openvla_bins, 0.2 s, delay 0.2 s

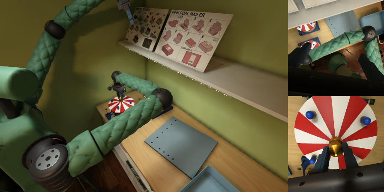R -202 16 1266, 4 81 58, -81 -31 49, 29. L -64 -418 834, 37 82 43, 5 44 -89, 110. Base. Camera 968, -4 -82 -58

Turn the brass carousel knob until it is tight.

128 128 128 131 193 174 45 128 128 128 128 128 128 255 128 128 128
